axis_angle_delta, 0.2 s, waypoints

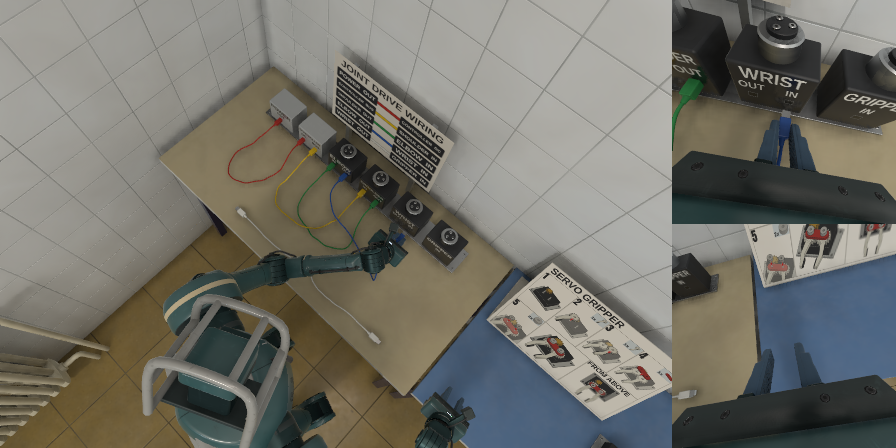R 484 -300 930, 68 18 -71, 25 -97 0, 30. L 636 160 852, 70 21 -69, 26 -96 -2, 15. Base. Camera 171 -124 2262, 21 29 -93, 85 -53 3

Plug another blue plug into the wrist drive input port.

right position: 0.0 0.0 0.0
left position: 0.8 0.1 -0.3; rotation: -0.88 -0.38 0.27 0.3; gripper: 0.0
base: 0.0 0.0 0.0
